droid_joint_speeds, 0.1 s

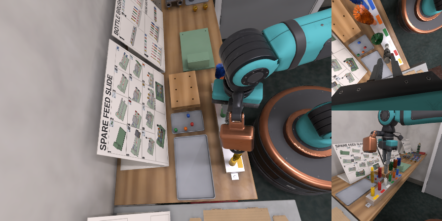R joints 7 -11 106 0 85 -67, 545 -60 204, 0 0 -100, -87 50 0, 23. Camera 709 144 731, 3 -46 -89, -94 29 -18

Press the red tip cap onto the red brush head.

[0.00, 0.00, -0.15, 0.00, 0.15, 0.00, 0.79]
